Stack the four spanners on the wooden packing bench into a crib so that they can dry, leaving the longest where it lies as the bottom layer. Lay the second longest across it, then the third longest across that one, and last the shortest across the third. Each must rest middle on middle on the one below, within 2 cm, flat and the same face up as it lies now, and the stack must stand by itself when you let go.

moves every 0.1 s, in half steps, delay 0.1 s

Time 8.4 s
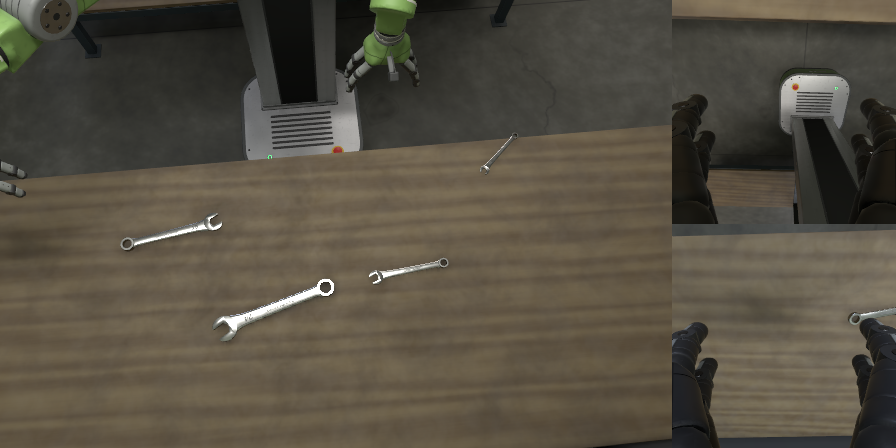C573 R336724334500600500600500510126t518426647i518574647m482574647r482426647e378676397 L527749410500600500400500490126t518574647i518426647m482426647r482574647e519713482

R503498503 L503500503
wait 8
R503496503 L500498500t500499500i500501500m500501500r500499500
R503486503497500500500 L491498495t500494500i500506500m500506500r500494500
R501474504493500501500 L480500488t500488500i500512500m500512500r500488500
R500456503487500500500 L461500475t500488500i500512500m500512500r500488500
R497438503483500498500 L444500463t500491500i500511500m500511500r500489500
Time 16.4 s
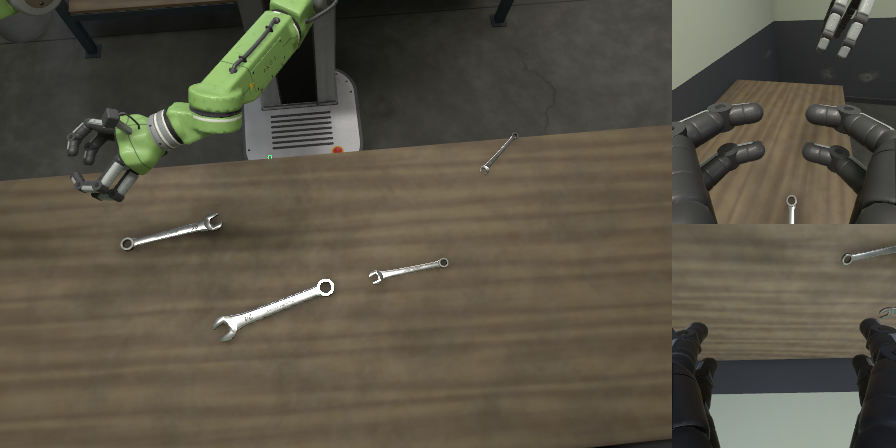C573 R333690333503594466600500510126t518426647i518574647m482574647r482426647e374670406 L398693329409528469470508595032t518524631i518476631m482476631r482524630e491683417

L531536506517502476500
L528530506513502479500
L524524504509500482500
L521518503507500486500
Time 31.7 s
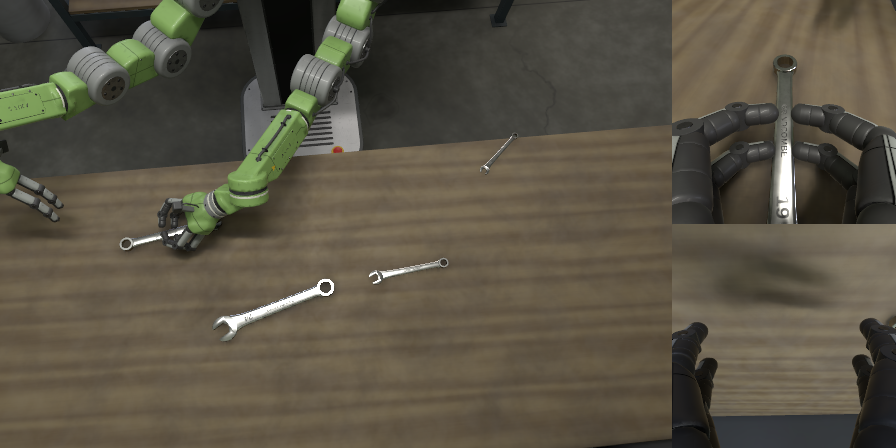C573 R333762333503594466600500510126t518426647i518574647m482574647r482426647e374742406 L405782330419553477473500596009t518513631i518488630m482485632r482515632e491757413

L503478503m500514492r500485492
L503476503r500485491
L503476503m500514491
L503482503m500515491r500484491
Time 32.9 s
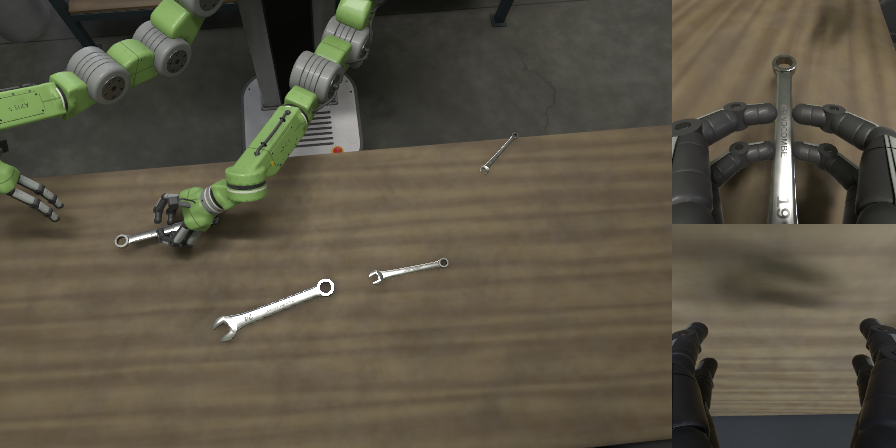C573 R334762333503594466600500510126t518426647i518574647m482574647r482426647e374742406 L405774329419553477472500596012t518514631i518486630m482485631r482515631e490752413

L513474456500474500500
L520486442500468500500
L525494436499462498500m500515490
L532498435499460498500
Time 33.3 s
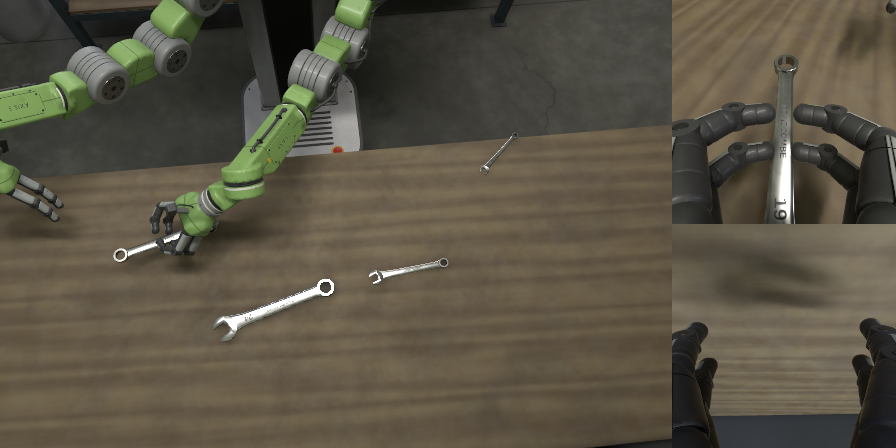C573 R334761333503594466600500510126t518426647i518574647m482574647r482426647e374742406 L407771321423553465458499591013t518514631i518485630m482484631r482515630e490750411

L536496437498458501500
L540496439498458501500
L543498442499458498500
L546496446499458498500r500486491
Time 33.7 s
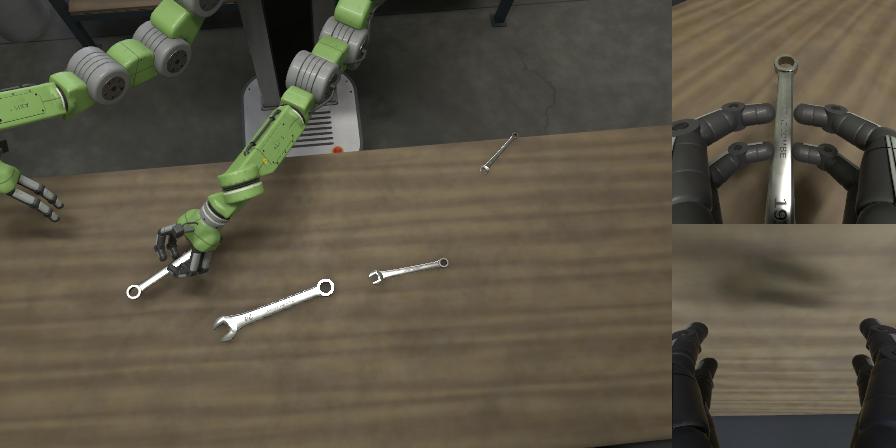C573 R334761333503594466600500510126t518426647i518574647m482574647r482426647e374742406 L415771305438553443432499573013t518515631i518485630m482484631r482515630e488747409

L549496449498458501500
L553496454498458501500m500516490
L555498457499458498500
L559496462499458498500
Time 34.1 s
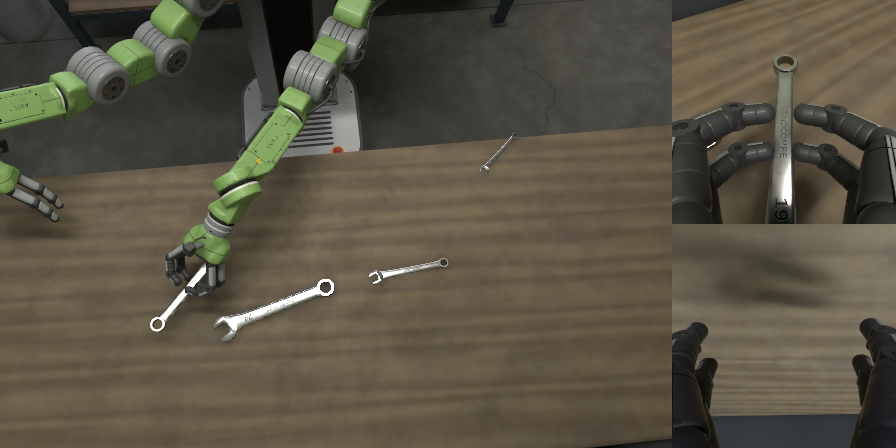C573 R334762333503594466600500510126t518426647i518574647m482574647r482426647e374742406 L424771295454553429416499554013t518515631i518485630m482484630r482515630e488746408

L561498468499458498500
L562498472500458500500
L563496476500458500500
L566496482499458498500
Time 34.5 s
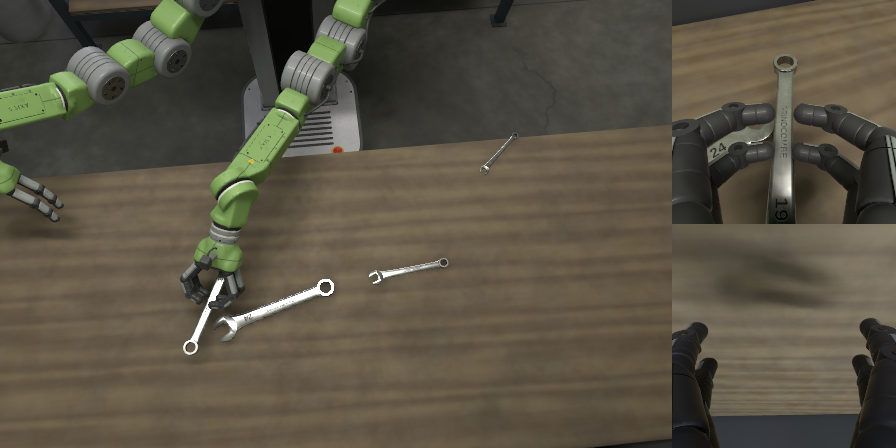C573 R334762333503594466600500510126t518426647i518574647m482574647r482426647e374742406 L436771287476554419404500529013t518515631i518485630m482485630r482515630e487744406

L567496487499458498500m500516490
L566498492499458498500
L567496497499458498500
L567498502500458500500
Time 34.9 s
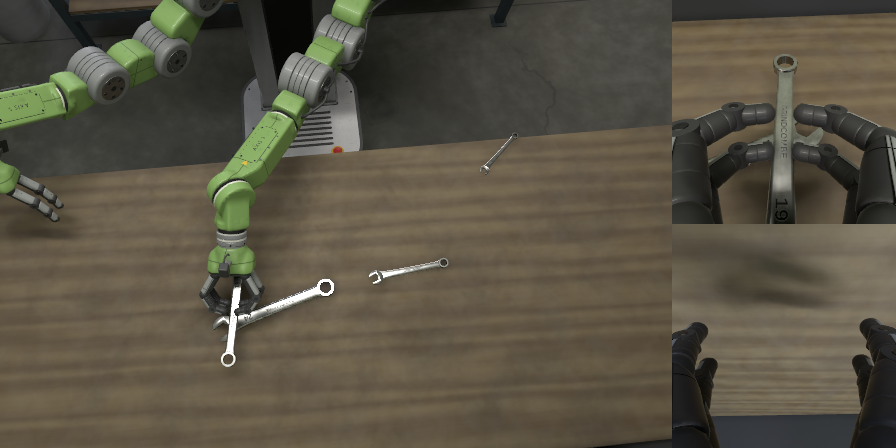C573 R334762333503594466600500510126t518426647i518574647m482574647r482426647e374742406 L450770282500554416400500500013t518515631i518485630m482485630r482515630e485743405

L563496505498460501500m500517490
L559500509499464498500
L549510512499470498500r500486492
L536526512500478500500
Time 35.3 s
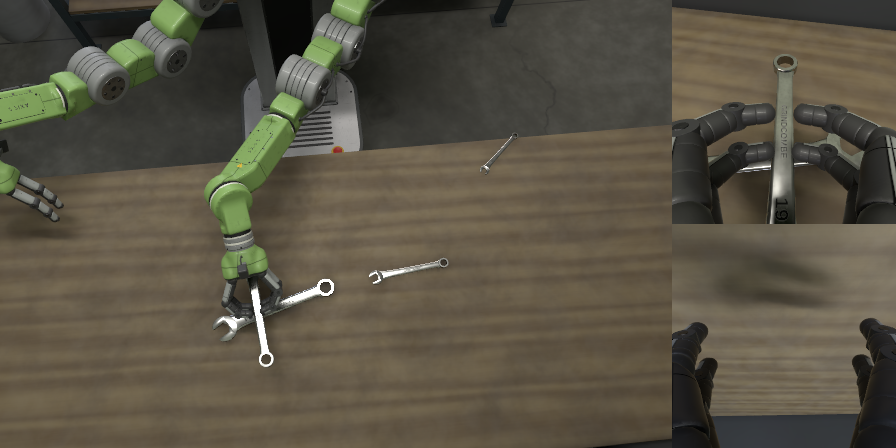C573 R334762333503594466600500510126t518426647i518574647m482574647r482426647e374742406 L463771282522553418403500474013t518515631i518485630m482485630r482515630e484743403

L522534511500486500500
L512530505
L504516505
hold
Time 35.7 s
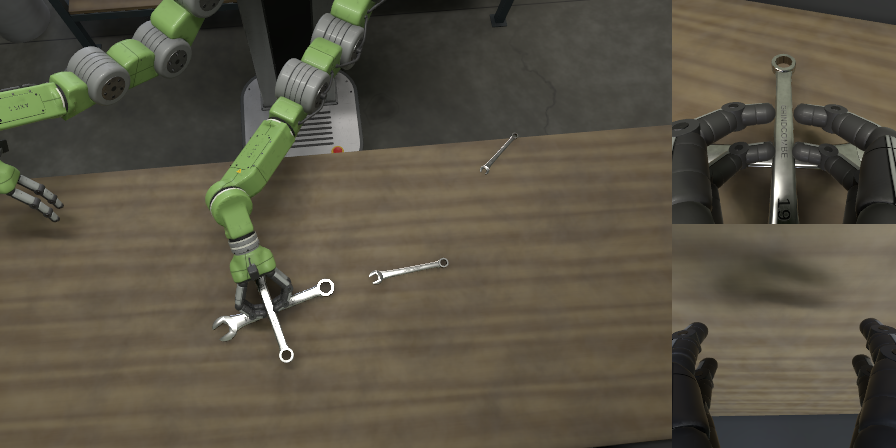C573 R334762333503594466600500510126t518426647i518574647m482574647r482426647e374742406 L467777284531553421407500464013t518515631i518485630m482485630r482515631e484745402

L502498506
hold
Lr500485491e495546491
hold
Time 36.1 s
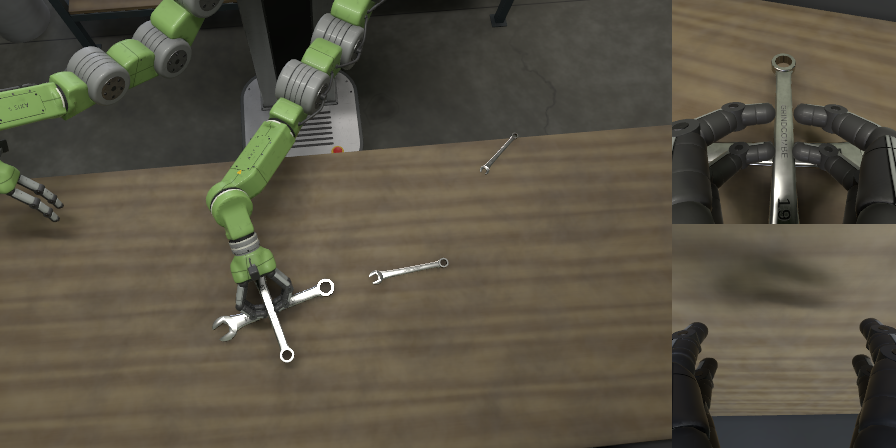C573 R334762333503594466600500510126t518426647i518574647m482574647r482426647e374742406 L468778284531553421407500464013t518515631i518485630m482485630r482515631e484746403

hold
L503502503t500503500i500497500m500513491r500489492
L503506503m500512491e498508494
L504508505r500490492
L504508505m500511492
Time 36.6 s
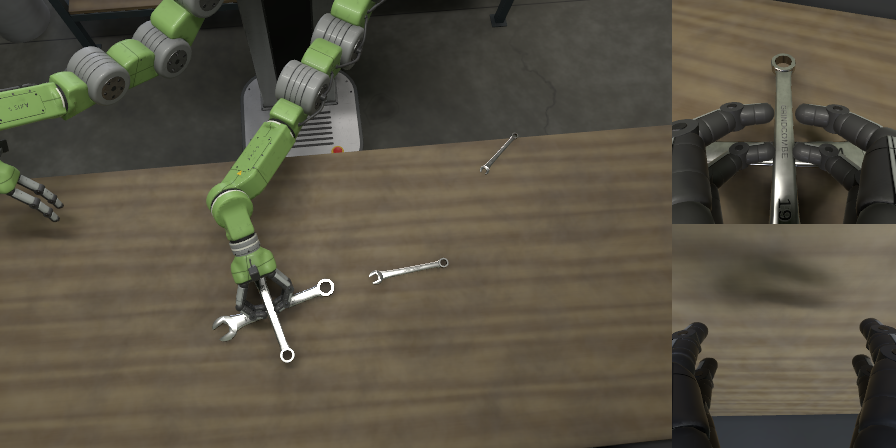C573 R334762333503594466600500510126t518426647i518574647m482574647r482426647e374742406 L468779284531553421407500464017t518517631i518484631m482486630r482516630e484747402

L504504505500498500500m500510493
L502504506m500509494r500489493
L501502504500500500500m500508495r500490493
hold
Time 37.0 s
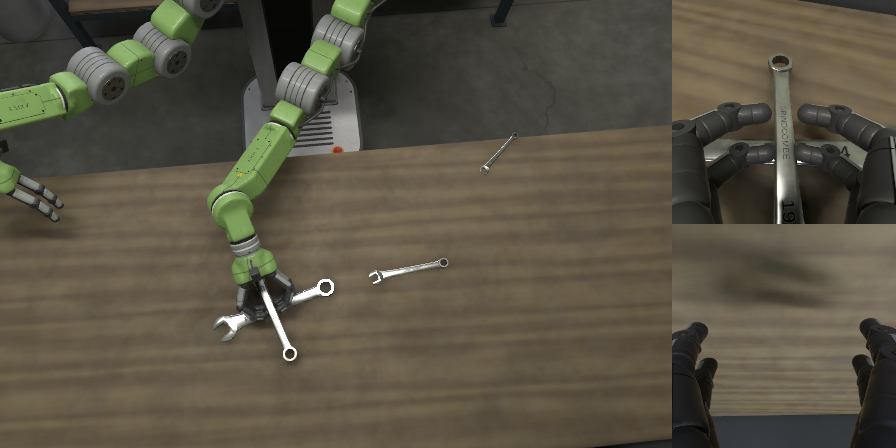C573 R334762333503594466600500510126t518426647i518574647m482574647r482426647e374742406 L468781284532553421407500463019t518517631i518483631m482486628r482517630e484748402

Lm500507496
Lr500491495
Lm500507497
Lm500506497r500492496
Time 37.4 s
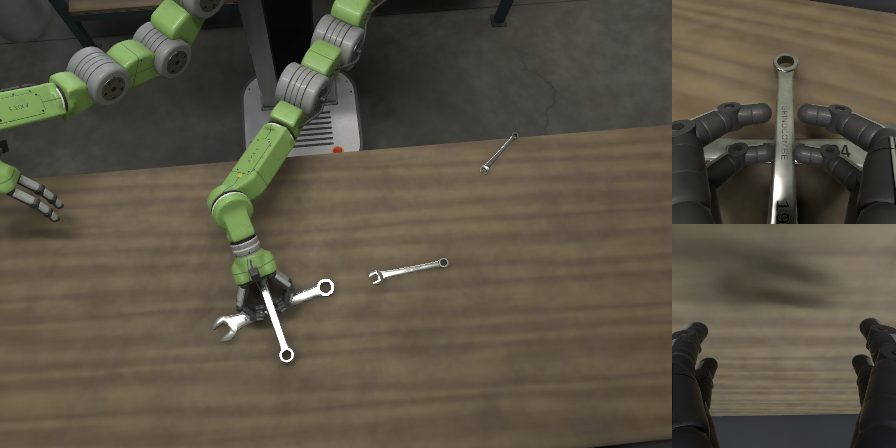C573 R334762333503594466600500510126t518426647i518574647m482574647r482426647e374742406 L468781284531553421407500463019t518518631i518483631m482485629r482516628e484748402

Lt500502500i500497500m500504498r500494497
Lm500503498r500496497
Lt500502500i500498500m500502498r500497498
Lm500501499
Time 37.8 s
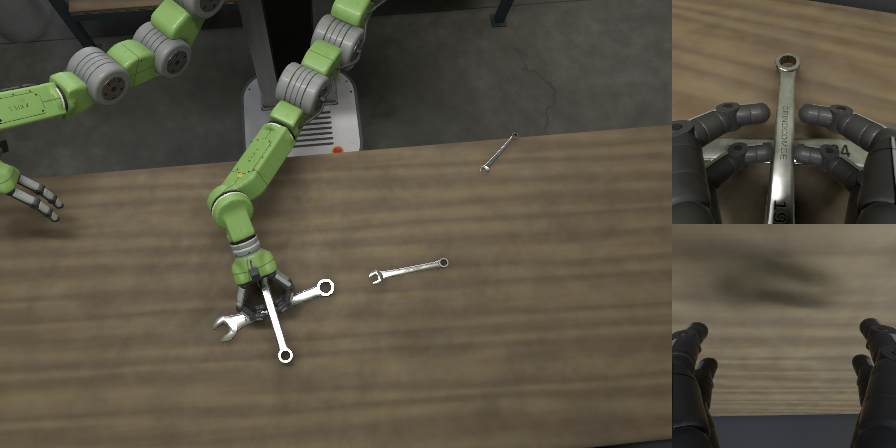C573 R334762333503594466600500510126t518426647i518574647m482574647r482426647e374742406 L468781284531553421407500463022t518519631i518481631m482484629r482515628e484748402

Lm500501499r500499500
Lm500500499
Lm500499500r500501501
Lr500502501
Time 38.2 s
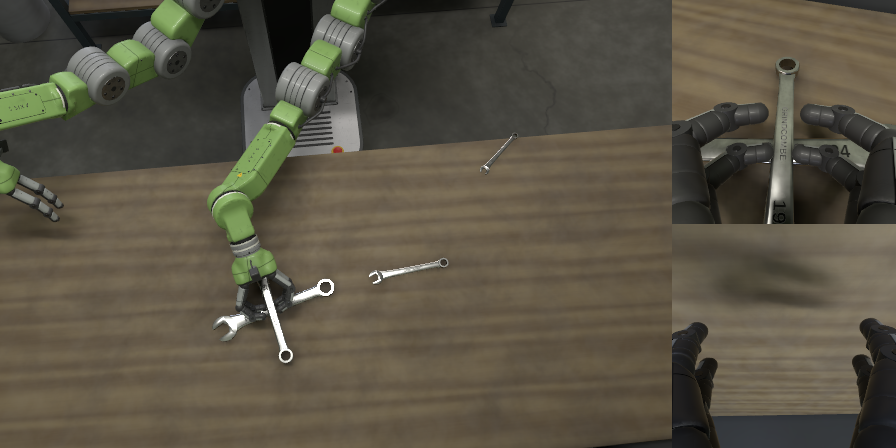C573 R334762333503594466600500510126t518426647i518574647m482574647r482426647e374742406 L468781284531553421407500463024t518520631i518480631m482484629r482515628e484748402

Lm500497502r500503502
Lm500497502r500504502
hold
hold
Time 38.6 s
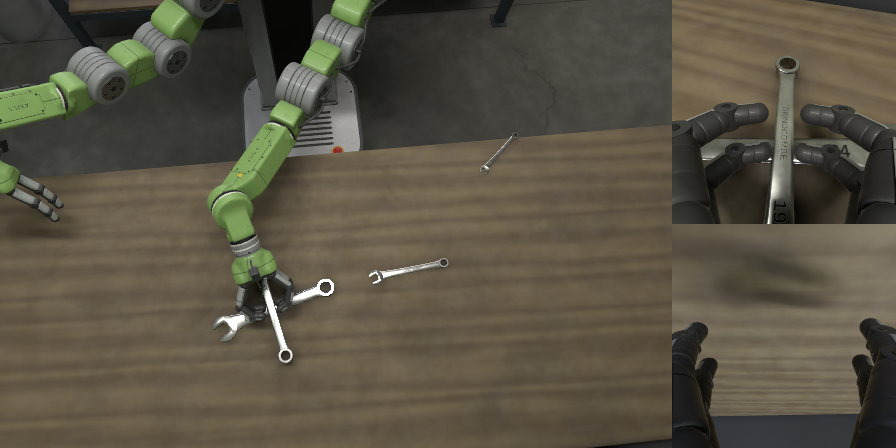C573 R334762333503594466600500510126t518426647i518574647m482574647r482426647e374742406 L468781284531553421407500463024t518520631i518480631m482482630r482518630e484748402

Lm500499500
Lt500502500i500498500m500497500r500503500
L503490503t500508500i500492500m500492500r500508500
L503478503t500510501i500490500m500490500r500510500e499496496
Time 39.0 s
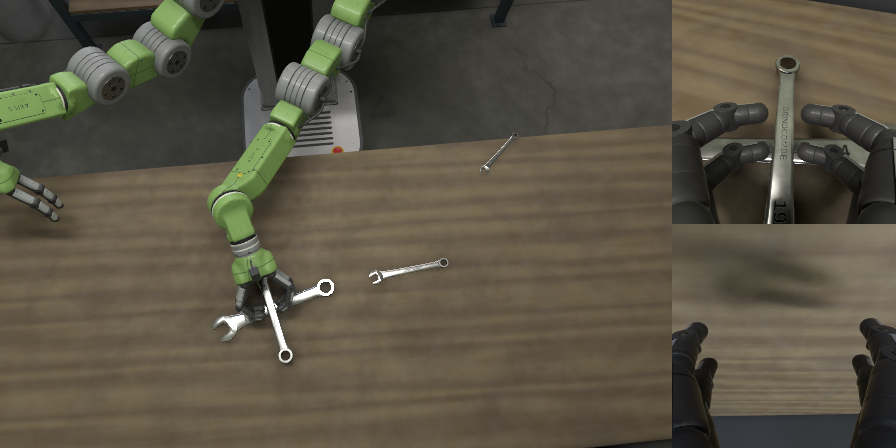C573 R334762333503594466600500510126t518426647i518574647m482574647r482426647e374742406 L468781284531553421407500463028t518522631i518478631m482478631r482522630e484748402

L505460503
L512450505501500502500t500504500r500505500
L537450511504502502500
L567464515507504502500t500500499
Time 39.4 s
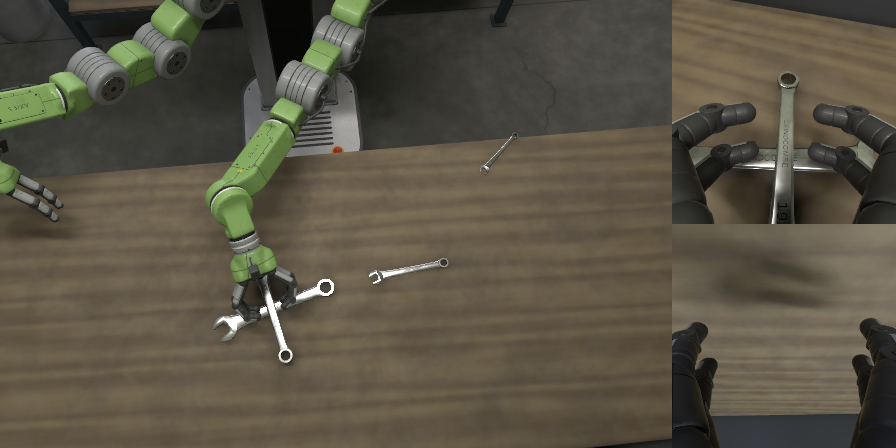C573 R333761333503594466600500510126t518426647i518574647m482574647r482426647e374742406 L469773284531554421407500463043t518530631i518470631m482471631r482529631e484746402

L592480517508506504500
L606494519511506504500
L612504522511506504500
L613504524511506504500
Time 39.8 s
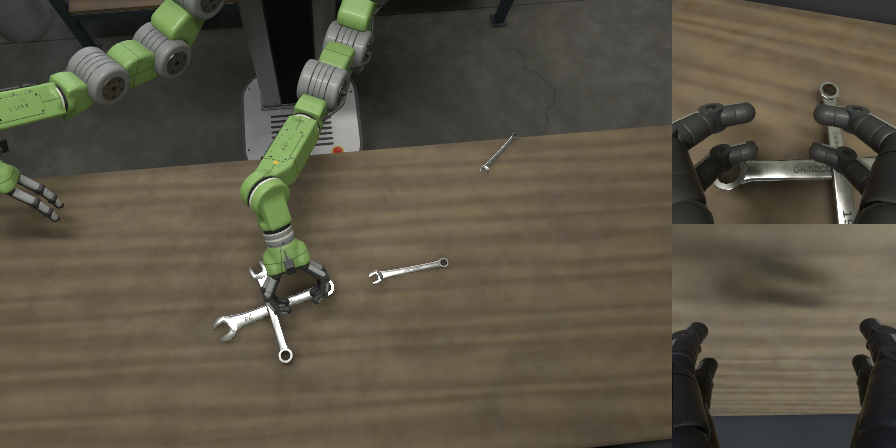C573 R334761333503594466600500510126t518426647i518574647m482574647r482426647e374742406 L487770287526559424405500467044t518530631i518470631m482470631r482530631e494749406

L610504523511506504500
L610502523513506503500
L610504523513506503500
L611504525513506503500
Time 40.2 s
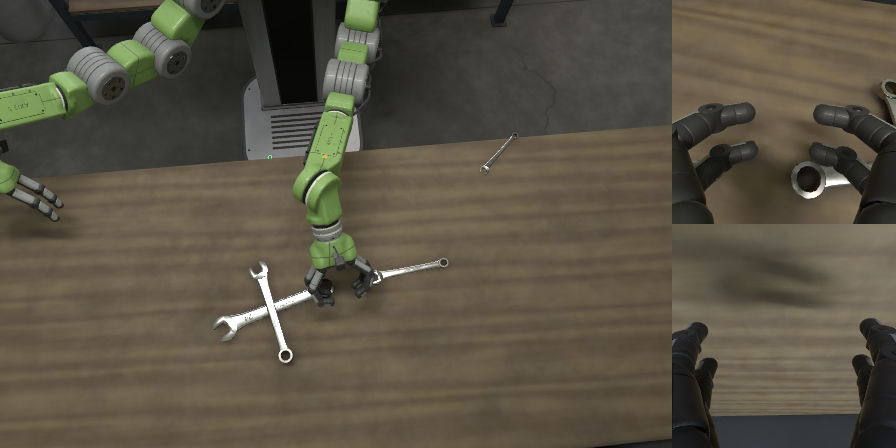C573 R334761334503594466600500510126t518426647i518574647m482574647r482426647e374742406 L509771291521565427404500472044t518530631i518470631m482470631r482530631e507753409

L611504525511506504500
L608502525511506504500
L603504524510506502500
L592508523510506502500
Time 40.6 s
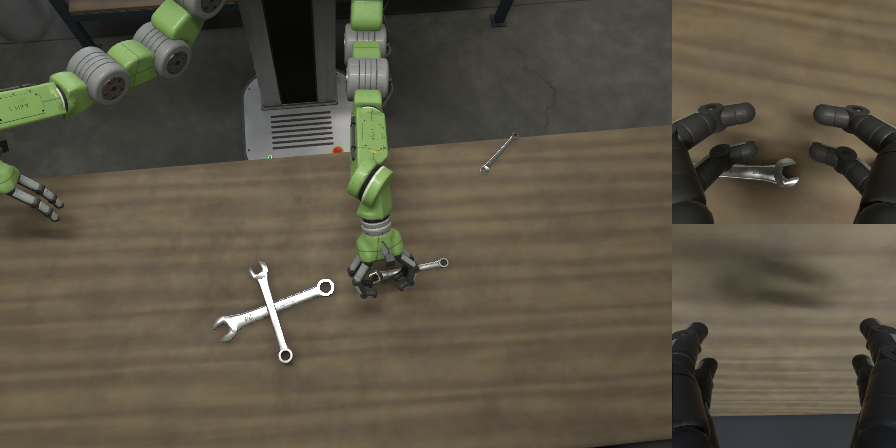C573 R334761333503594466600500510126t518426647i518574647m482574647r482426647e374742406 L534772297516572432403500477044t518530631i518470631m482470631r482530631e522753412

L569520518507504502500
L547528513506502501500
L525532508
L508522504
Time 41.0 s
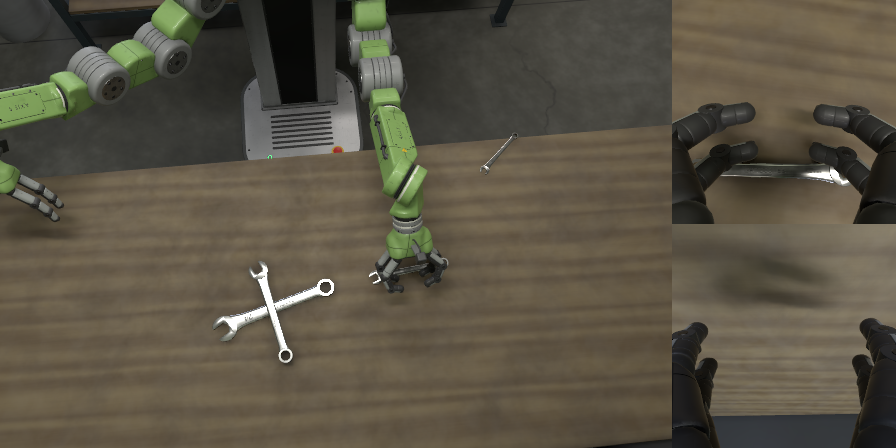C573 R334761334503594466600500510126t518426647i518574647m482574647r482426647e374742406 L544778299514575435402500479044t518530631i518470631m482470631r482530631e527754413

L503512503
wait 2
L501498502
L501500502
L501508502
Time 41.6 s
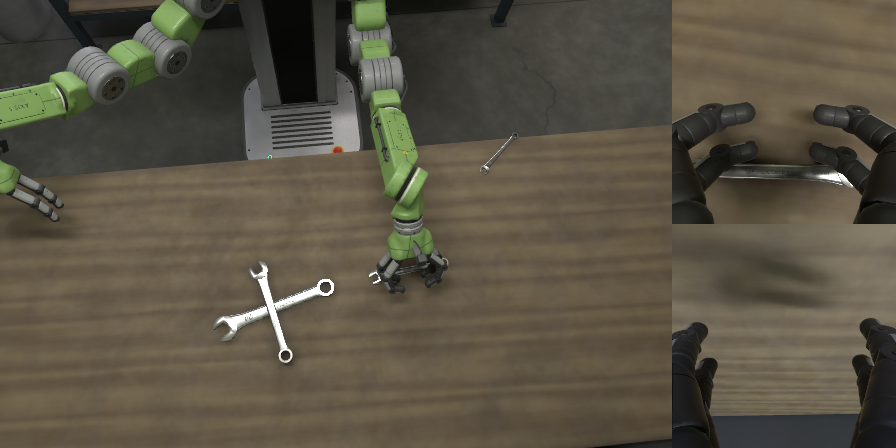C573 R334761334503594466600500510126t518426647i518574647m482574647r482426647e374742406 L544779299514575435402500479044t518530631i518470631m482470631r482530631e527755413

L501514502
L501520502
L503522503
L503520503
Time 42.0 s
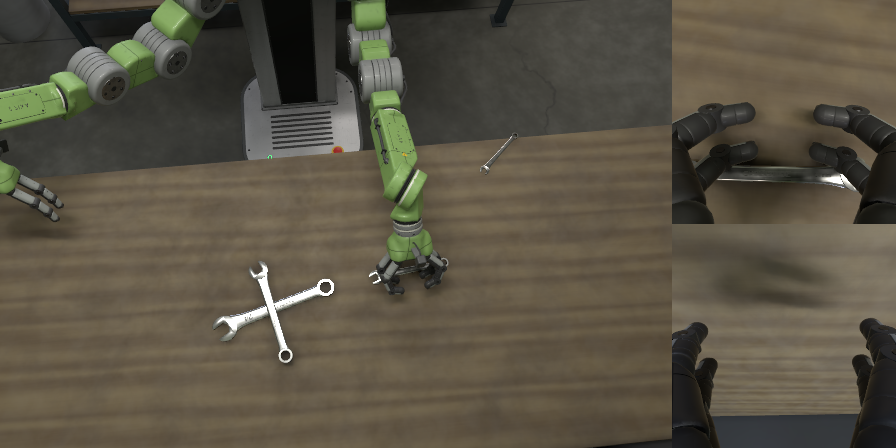C573 R334762333503594466600500510126t518426647i518574647m482574647r482426647e374742406 L544782299514575435402500479044t518530631i518470631m482470631r482530631e527757414

L501514502
L501508502
L501506502
Le502520496
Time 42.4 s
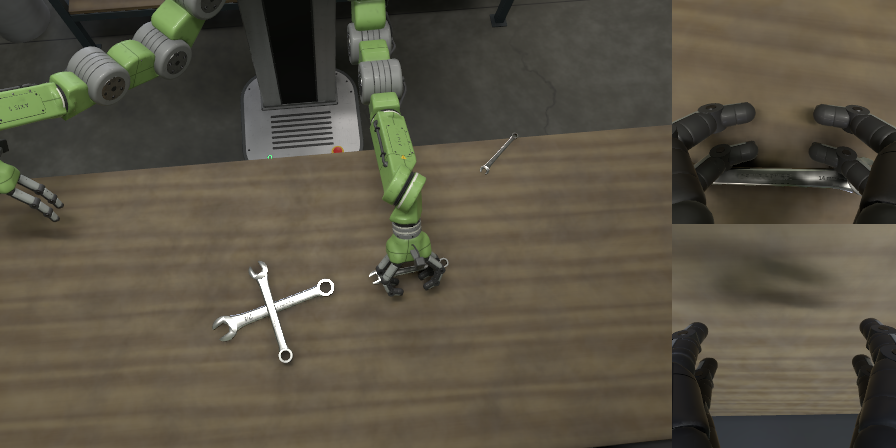C573 R334761334503594466600500510126t518426647i518574647m482574647r482426647e374742406 L544785299514575435402500479044t518530631i518470631m482470631r482530630e527758414

L503504503
Le500518497
hold
hold
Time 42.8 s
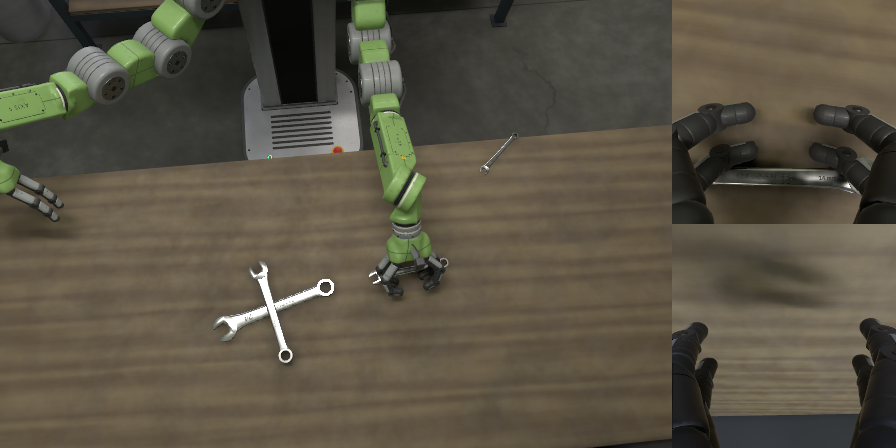C573 R334762334503594466600500510126t518426647i518574647m482574647r482426647e374742406 L544785299514574435402500479044t518530631i518470631m482470630r482530630e527760414

L501502504
L501500507r500500501
L500500513
L498500517
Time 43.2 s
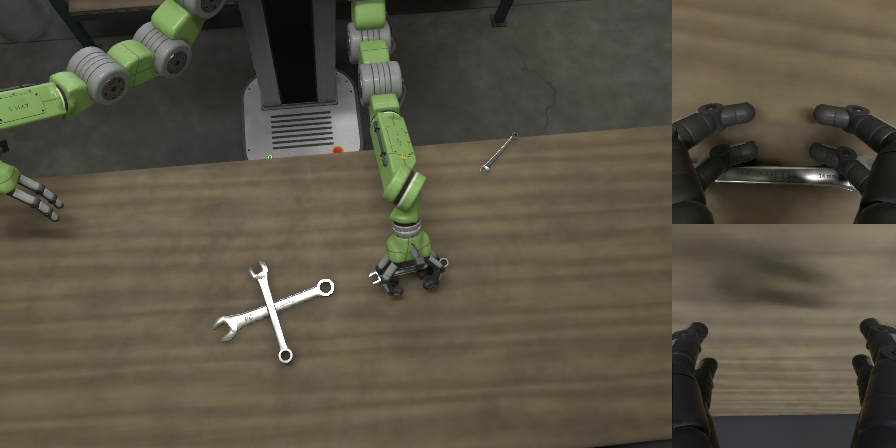C573 R334762333503594466600500510126t518426647i518574647m482574647r482426647e374742406 L544785299514575435402500479044t518530631i518470631m482470630r482530630e527760414

L498500523
L496500527
L496500529
L494500534r500501500
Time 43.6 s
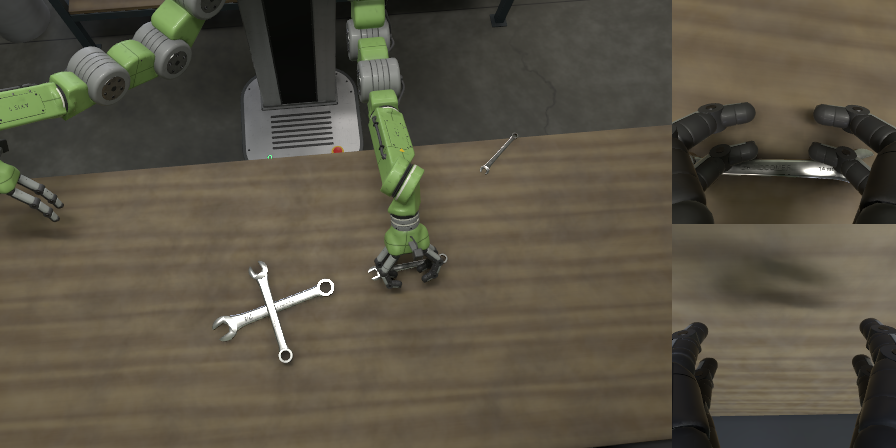C573 R334762334503594466600500510126t518426647i518574647m482574647r482426647e374742406 L543785304514574435402500479044t518530631i518470631m482470630r482530631e526762417

L493500539
L493500542
L492500540
L494500536
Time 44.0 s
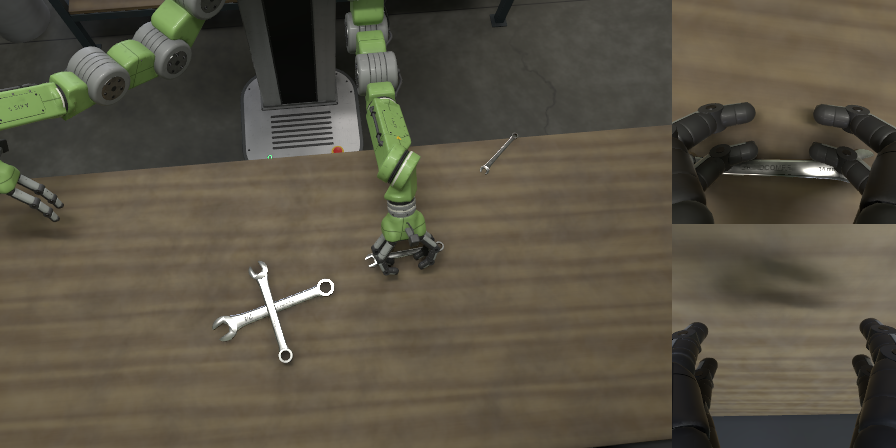C573 R334762334503594466600500510126t518426647i518574647m482574647r482426647e374742406 L542785311514574435402500479044t518530631i518470631m482470630r482530631e525765424

L495500532
L497500528
L496500524
L497500518
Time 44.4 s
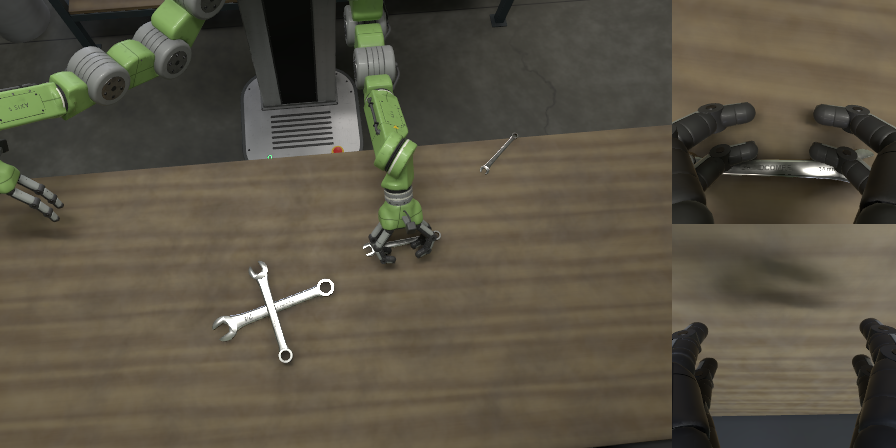C573 R334762334503594466600500510126t518426647i518574647m482574647r482426647e374742406 L540785317514574435402500479044t518530631i518470631m482470630r482530631e524767429

L497500513
L501500507
L503498500
L505494496
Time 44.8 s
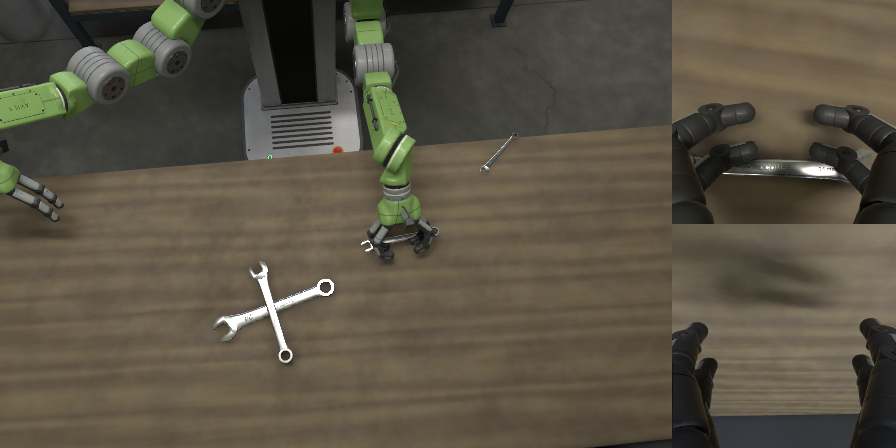C573 R334762334503594466600500510126t518426647i518574647m482574647r482426647e374742406 L540785319514575435402500479044t518530631i518470631m482470630r482530631e524768431

hold
Lr500499500
L501498502
hold
L501496502t500497500i500503500m500503500r500497500
L501490502t500494500i500505500m500505500r500495500
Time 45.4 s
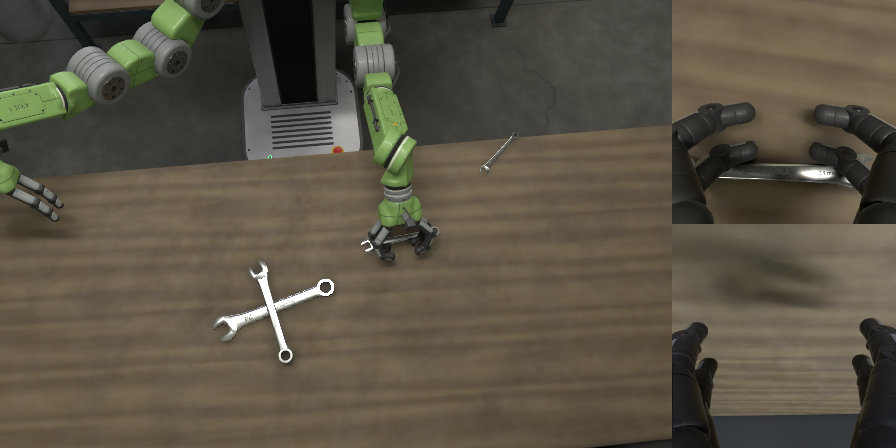C573 R334761334503594466600500510126t518426647i518574647m482574647r482426647e374742406 L540784319514575435402500479044t518530631i518470631m482470630r482530631e524767430

L503478503t500495500i500505500r500495500e500496490
L501458502i500505500m500505500r500495500
L502442499498502501500t500498500i500505500m500505500r500495500
L500440490498514501500
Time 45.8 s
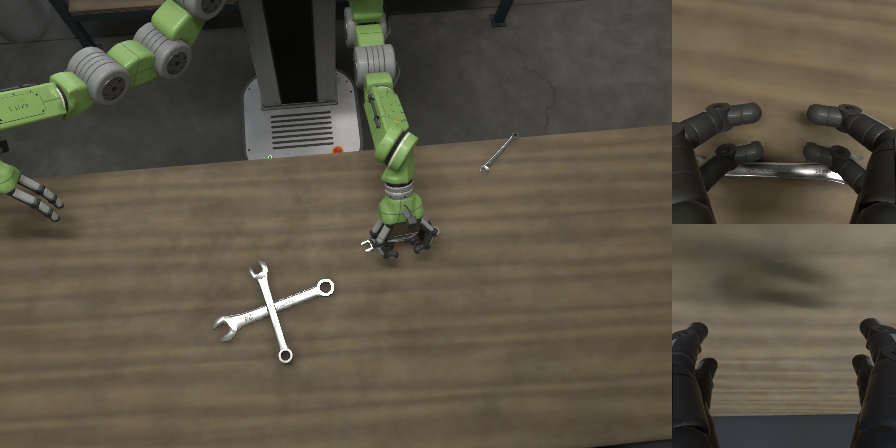C573 R334762333503594466600500510126t518426647i518574647m482574647r482426647e374743406 L540778318514575435402500479033t518524631i518476631m482476630r482524631e524766429

L499452480496526501500t500498500m500502500r500498500
L497472474494534499500t500500499i500503499m500503499r500497499
L496492473493536501500t500496497i500510496m500509496r500490496
L494500477493538501500t500501500i500501500m500501500r500499500
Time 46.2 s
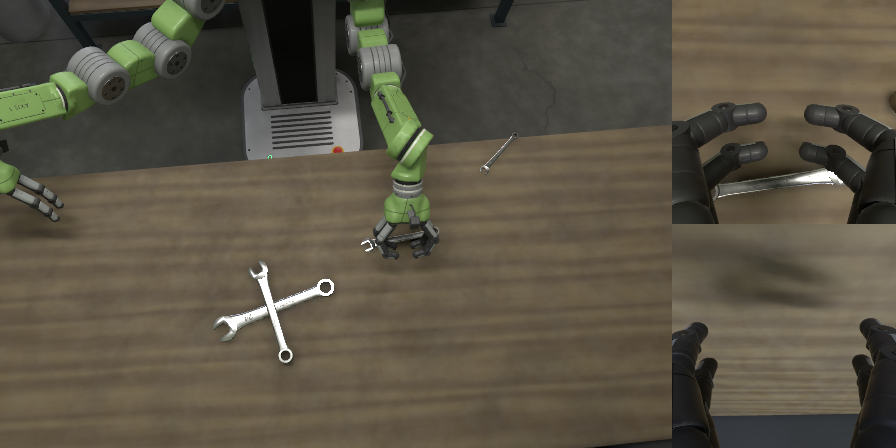C573 R334761334503594466600500510126t518426647i518574647m482574647r482426647e374742406 L539770314502573432400500498027t518523630i518479630m482479630r482521630e527760425

L492500481491540502500t500499501i500498501m500498501r500502501
L490500485491540502500
L490500488491540502500
L491500492491540502500
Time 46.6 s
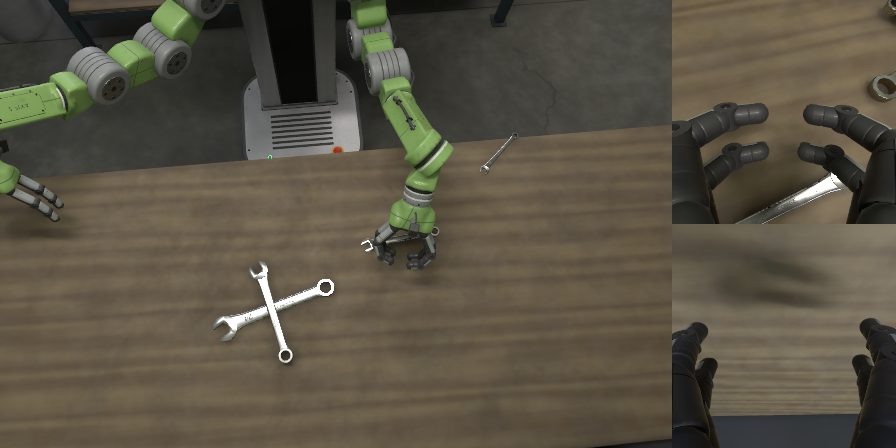C573 R334761334503594466600500510126t518426647i518574647m482574647r482426647e374742406 L536771309482569430403500525026t518522630i518480630m482479630r482520630e531760422

L490500498493540504500i500499500r500501500
L491502502494538505500
L491500505494538505500
L493500511494540505500
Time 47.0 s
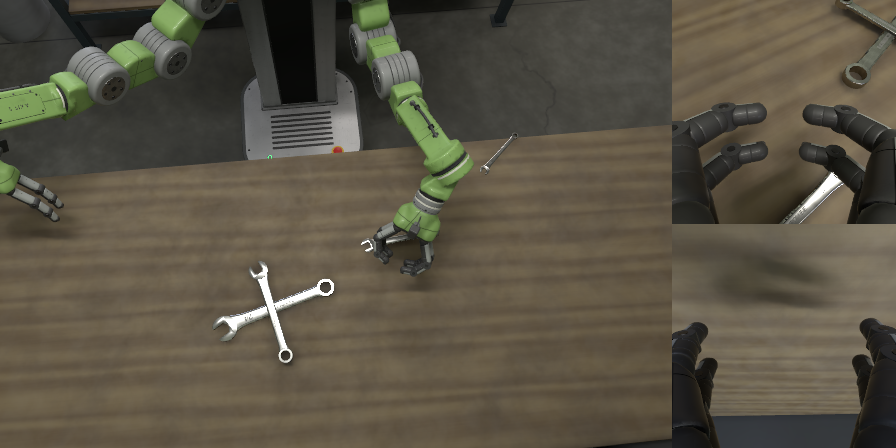C573 R334762333503594466600500510126t518426647i518574647m482574647r482426647e374742406 L533771308461565435414500551027t518521631i518479631m482479630r482521631e536759419

L494500515494540505500
L497502521494540505500
L498502523495538507500
L500502528495538507500
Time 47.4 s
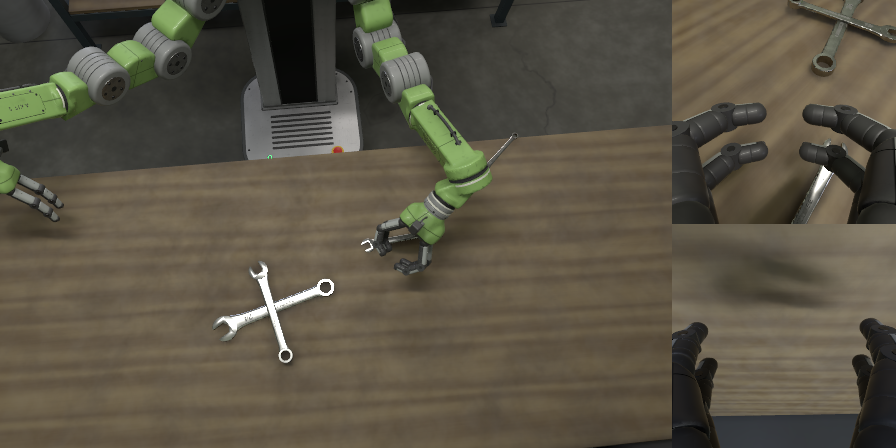C573 R334762333503594466600500510126t518426647i518574647m482574647r482426647e374742406 L531771312443561446431500573027t518521631i518478631m482479630r482521631e541756415

L503500532495540507500
L506500536497540505500
L511500538498540507500
L515502540498538507500
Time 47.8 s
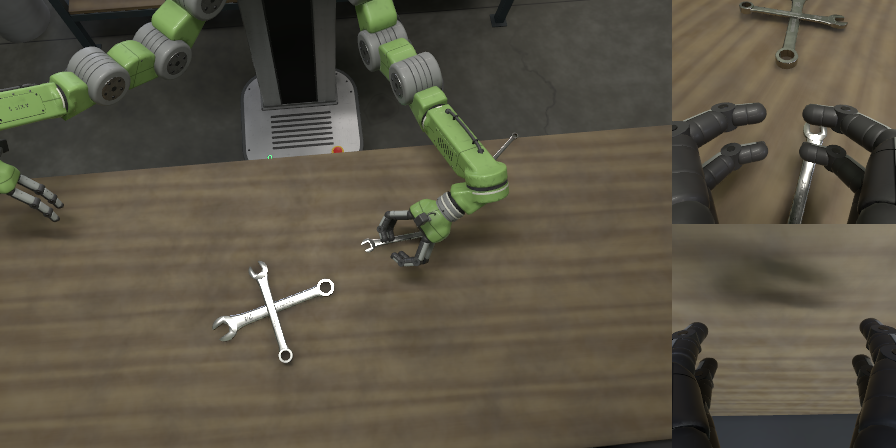C573 R334761333503594466600500510126t518426647i518574647m482574647r482426647e374742406 L531771318427557462454500589027t518521631i518478631m482479630r482521631e546752412

L515504540498536507500
L514516535499530506500
L513528528500522503500
L507530518500512503500
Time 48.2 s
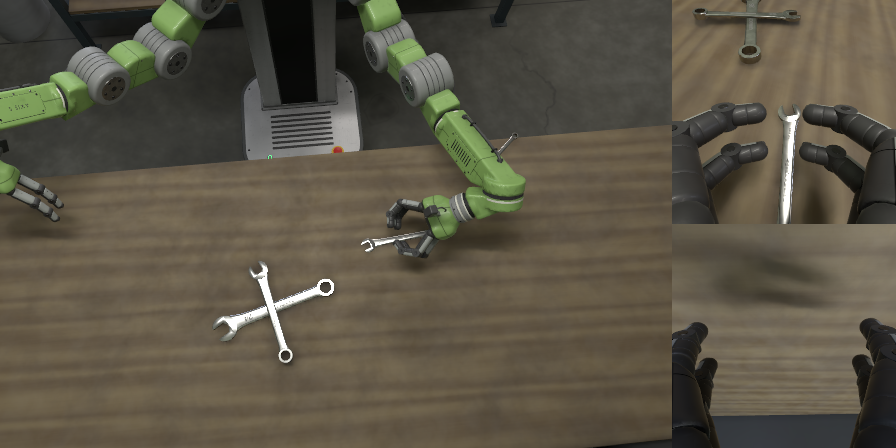C573 R334761334503594466600500510126t518426647i518574647m482574647r482426647e374742406 L534774326418553479476500597027t518521631i518478631m482479630r482521631e551748408

L502526509
L501516504
Le504550489
Le504546489
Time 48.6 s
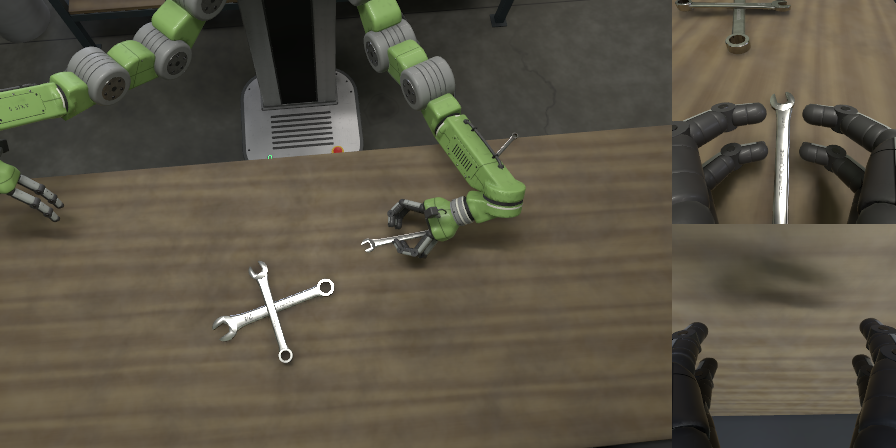C573 R334761333503594466600500510126t518426647i518574647m482574647r482426647e374742406 L534778327417553482479500598027t518521631i518478631m482479630r482521631e552750408

Le504546489
Le504546489
Le504546489
Le504546489
L498500501
Le503548487
Le504546489
Le504546489
Le504546489
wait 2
L501506502
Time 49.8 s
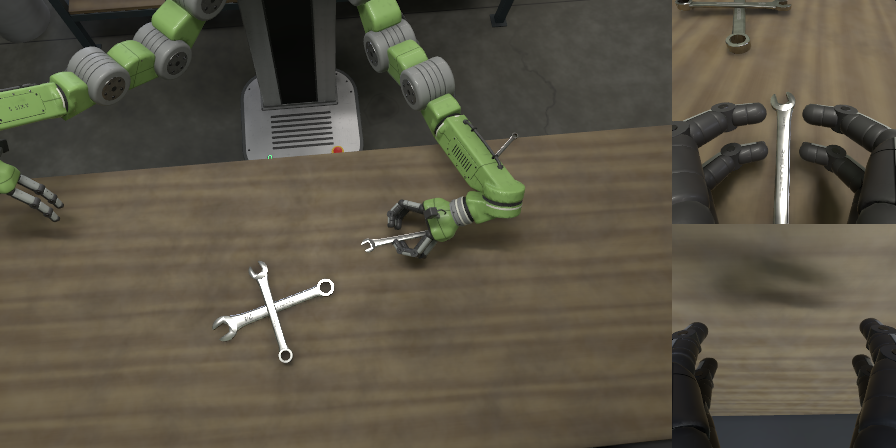C573 R334761334503594466600500510126t518426647i518574647m482574647r482426647e374742406 L534778327417553482479500598027t518521631i518478631m482479630r482521631e552750408

L501514502
L500520503
L500520503499500498500
L500518503
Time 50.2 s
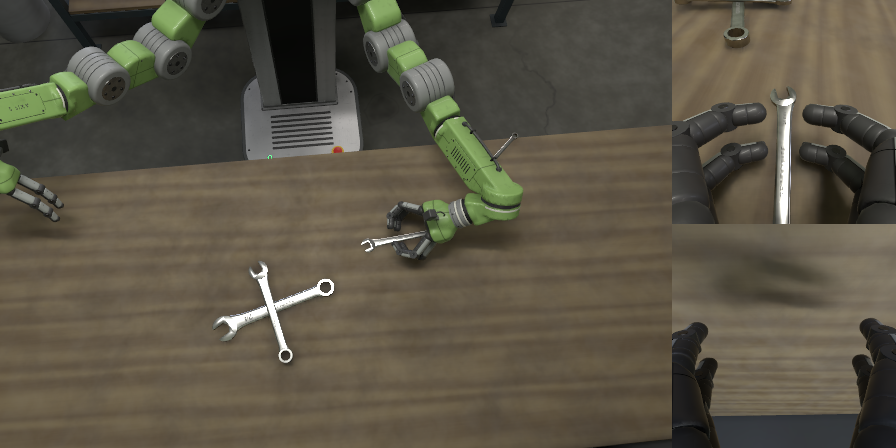C573 R334761333503594466600500510126t518426647i518574647m482574647r482426647e374742406 L534782327417553482479500598027t518521631i518478631m482479630r482521631e552752408

L500514503
L501510504
L503504503
hold
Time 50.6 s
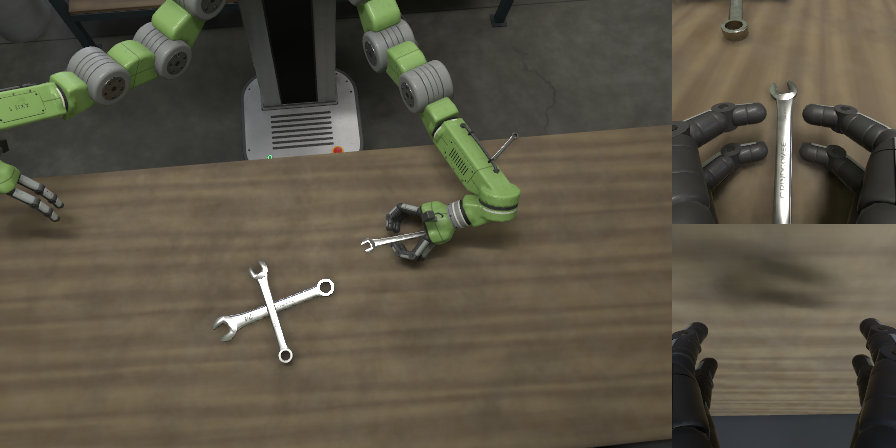C573 R334761334503594466600500510126t518426647i518574647m482574647r482426647e374742406 L534784327417553482479500598027t518521631i518478631m482479630r482521630e552754408

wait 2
L503504503
Lt500497500i500503500m500502501r500498501
L503498503t500491500i500508500m500508500r500492500
L503494503t500498500i500503500m500503500r500497500e500504500
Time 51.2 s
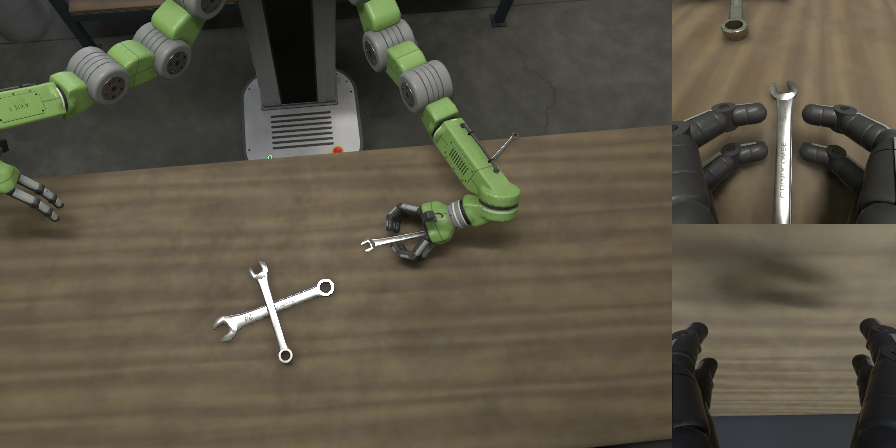C573 R334762334503594466600500510126t518426647i518574647m482574647r482426647e374742406 L534784327417553482479500598024t518520631i518480631m482479631r482521631e552754408

L500494503500498500500t500496497i500507496m500508496r500492496e500506500
Lt500490493i500516490m500516490r500484490e500504497
Lt500483489i500524483m500524483r500476483
Lt500500503i500500504m500497503r500503503
